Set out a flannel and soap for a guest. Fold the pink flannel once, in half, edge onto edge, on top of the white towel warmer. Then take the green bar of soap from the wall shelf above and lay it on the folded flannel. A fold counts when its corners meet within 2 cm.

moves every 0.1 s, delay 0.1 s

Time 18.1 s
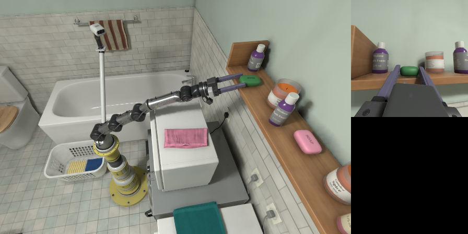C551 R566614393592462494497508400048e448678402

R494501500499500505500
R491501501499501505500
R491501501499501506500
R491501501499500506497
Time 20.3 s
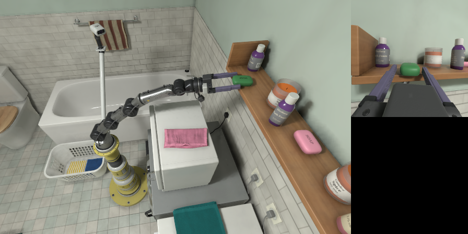C551 R562616393598479494495505400066e440669403

hold
R500500500
hold
hold
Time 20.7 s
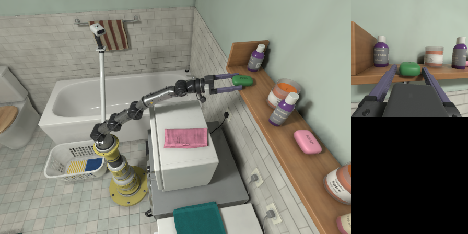C551 R563616393597479494495505400066e444673402

R500501500500500500493
hold
R500500500
R501500500500500500493
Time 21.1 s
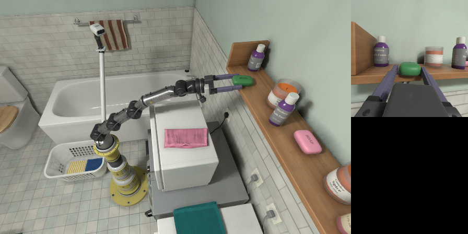C551 R563616393597478494495505400059e443672403

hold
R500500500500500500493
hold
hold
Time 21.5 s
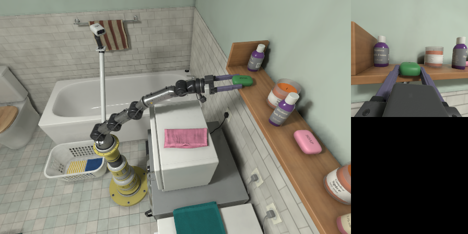C551 R563616393597478494495505400051e444673402

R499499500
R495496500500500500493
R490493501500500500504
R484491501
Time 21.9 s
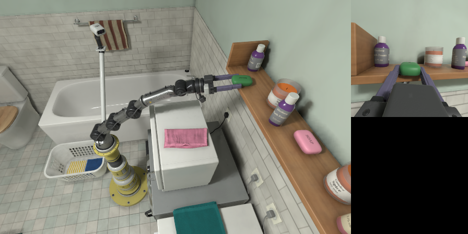C551 R561615393597478494495505400050e440669403

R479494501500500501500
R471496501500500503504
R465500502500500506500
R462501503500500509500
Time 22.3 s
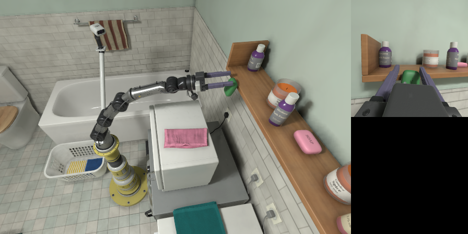C551 R552613394598481494495505400052e428659404

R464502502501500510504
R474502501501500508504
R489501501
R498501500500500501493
